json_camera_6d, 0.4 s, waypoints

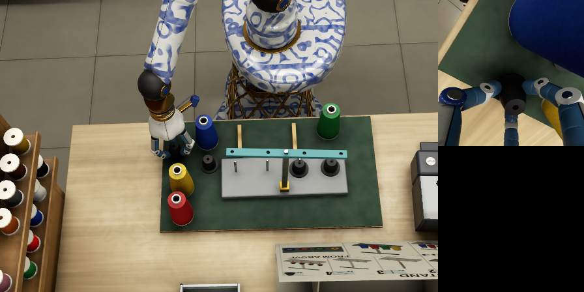R -115 6 1626, 11 57 81, 17 80 -58, 29, tips 0 -22 146, 21 12 146, -18 11 146. Base. Camera 2401, -7 -43 -90
{"arm": {"position": [-0.115, 0.006, 1.626], "rotation": [0.980, -0.200, 0.004, 0.165, 0.796, -0.583], "gripper": 0.029, "thumb": [0.000, -0.022, 0.146], "index": [0.021, 0.012, 0.146], "middle": [-0.018, 0.011, 0.146]}, "base": [0.000, 0.000, 0.000]}

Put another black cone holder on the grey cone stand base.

{"arm": {"position": [-0.087, 0.004, 1.560], "rotation": [0.985, -0.170, -0.009, 0.133, 0.801, -0.584], "gripper": 0.014, "thumb": [0.000, -0.015, 0.143], "index": [0.013, 0.008, 0.143], "middle": [-0.010, 0.006, 0.143]}, "base": [0.000, 0.000, 0.000]}
